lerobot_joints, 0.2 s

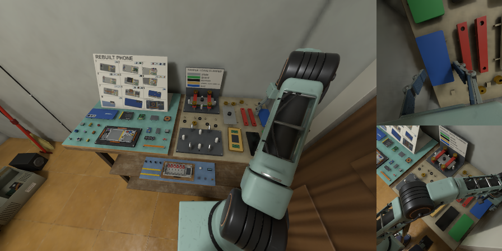R joints 27 50 -9 64 8 66 -30, 573 -326 15, 1 1 -100, 10 99 1, 84. Torso joints 290. Base. Head 0 49. Camera -2 135 559, 66 0 -75, 0 -100 0
{"j1.pos": 26.5, "j2.pos": 50.5, "j3.pos": -8.8, "j4.pos": 63.5, "j5.pos": 7.9, "j6.pos": 66.4, "j7.pos": -29.5, "grip.pos": 61, "t1.pos": 289.7, "forward.pos": 0.0, "left.pos": 0.0, "turn_left.pos": 0.0, "pan.pos": 0.0, "tilt.pos": 48.9}

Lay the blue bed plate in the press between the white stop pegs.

{"j1.pos": 26.5, "j2.pos": 50.5, "j3.pos": -8.9, "j4.pos": 63.5, "j5.pos": 7.9, "j6.pos": 66.4, "j7.pos": -29.5, "grip.pos": 47, "t1.pos": 289.6, "forward.pos": 0.0, "left.pos": 0.2, "turn_left.pos": 0.0, "pan.pos": 0.0, "tilt.pos": 48.9}
